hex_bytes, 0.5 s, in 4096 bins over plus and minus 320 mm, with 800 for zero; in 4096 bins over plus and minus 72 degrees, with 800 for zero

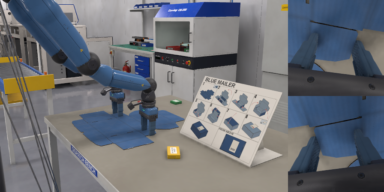R 13 528 1419, -2 100 4, -50 -5 87, 62. L -157 527 1712, 3 100 -4, -50 5 87, 62. Base. Camera 1342, 0 24 97, 100 1 0

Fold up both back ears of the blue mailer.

80484174688F7F77F55C98007BD7457787FF7F45C9800800800
